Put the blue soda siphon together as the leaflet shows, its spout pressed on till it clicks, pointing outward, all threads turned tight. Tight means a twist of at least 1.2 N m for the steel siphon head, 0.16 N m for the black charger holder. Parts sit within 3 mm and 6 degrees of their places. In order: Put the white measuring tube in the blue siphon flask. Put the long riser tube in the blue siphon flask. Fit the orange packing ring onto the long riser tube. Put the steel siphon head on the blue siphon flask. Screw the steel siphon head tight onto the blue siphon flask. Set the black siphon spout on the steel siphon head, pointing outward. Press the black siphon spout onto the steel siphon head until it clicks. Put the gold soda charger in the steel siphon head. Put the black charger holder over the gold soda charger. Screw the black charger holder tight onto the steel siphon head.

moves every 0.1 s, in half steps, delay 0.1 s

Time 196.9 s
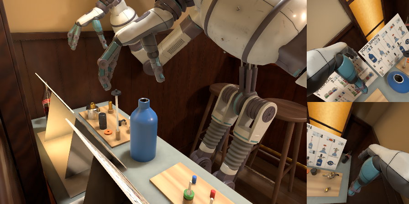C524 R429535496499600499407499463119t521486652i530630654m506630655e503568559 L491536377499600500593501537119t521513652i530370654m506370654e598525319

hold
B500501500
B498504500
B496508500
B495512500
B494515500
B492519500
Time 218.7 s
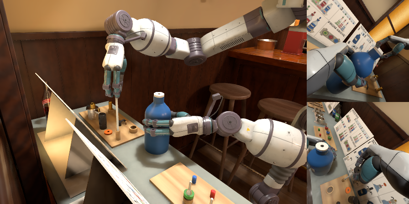C524 R470564429499600501486501401027t522534653i530581655m505581654e556543518 L509590422425517564565500576088t523494654i531386655m507386654e673600372

R502422499m501495498
R508400498t501513497
R517390497500500500500t501514497i499490498
R531386494t501515496i499490497m500495498
R542390492t501516496i499489497
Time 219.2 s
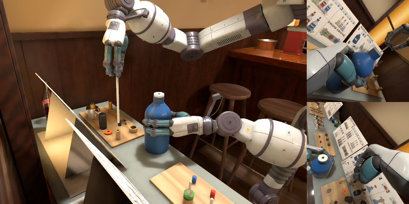C524 R472544428499600501486500401026t522534653i530581655m506580654e551535518 L509590422425517564565500576088t523494654i531386655m507386654e673600372

R554396490499500498500t501518495m500494498
R563402489
R574410488
R582420485499502498500
R585440483
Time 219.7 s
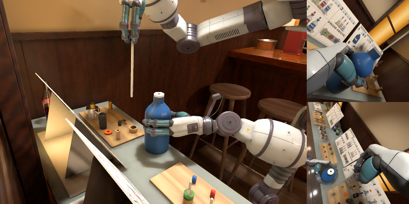C524 R489513426498600500486500401025t521535653i530580655m505580654e547526520 L509590422425517564565500576088t523494654i531386655m507386654e673600372

R585466483
R571492487
R548510491
R525516495
R508514498
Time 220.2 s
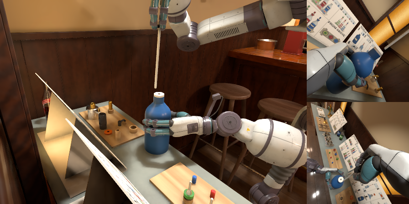C524 R509505422498600500485500401025t521535653i530580655m505580654e548525523 L509590422425517564565500576088t523494654i531386655m507386654e673600372

hold
hold
R498502501499500498500
hold
hold
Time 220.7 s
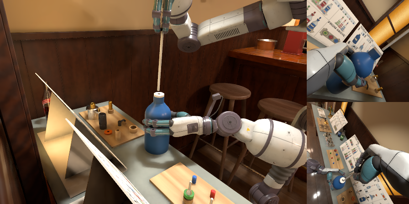C524 R510506422499600500485499401025t521535653i530580655m505580654e549526523 L509590422425517564565500576088t523494654i531386655m507386654e673600372

R499502498
R500502496
R501502495
R501504495
R501506495
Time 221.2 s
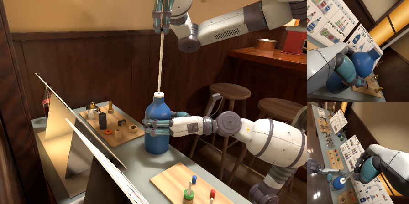C524 R511507421499600499485499401025t521535653i530580655m505580654e549526523 L509590422425517564565500576088t523494654i531386655m507386654e673600372

R500508496
R499510498
R497512499e502512496
R498510501
R500508500
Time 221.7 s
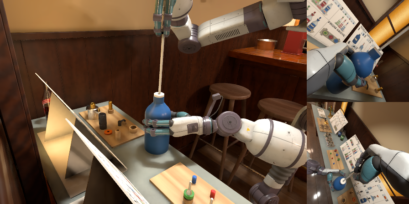C524 R511509420499600500485499401025t521535653i530580655m505580654e550528523 L509590422425517564565500576088t523494654i531386655m507386654e673600372

R500504500
hold
R497502499
hold
hold
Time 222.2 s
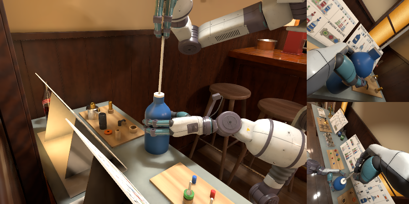C524 R511510420499600499485499401025t521535653i530580655m505580654e550529523 L509590422425517564565500576088t523494654i531386655m507386654e673600372

hold
R498506501
R497512502499500498500
R496522505
R496530505497498499500
R496536505497498499500
